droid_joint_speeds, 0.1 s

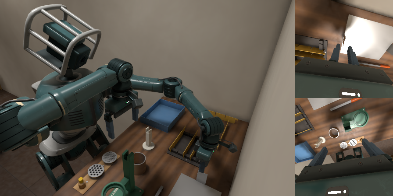R joints 123 19 -87 99 -57 98 -97, 352 -19 307, 0 0 -100, 0 -100 0, 110. L joints 93 21 -94 58 -86 89 40, 600 164 101, 0 0 -100, 7 -100 0, 24. Torso joints 324. Base. Camera 739 -400 741, -51 69 -51, 80 60 1

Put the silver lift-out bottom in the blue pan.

[0.00, 0.00, 0.00, -0.01, 0.00, 0.00, 0.00, 0.00, -0.13, -0.02, -0.06, -0.03, -0.07, -0.12, 0.04, 0.78, 0.000, 0.000, 0.000, 0.00]
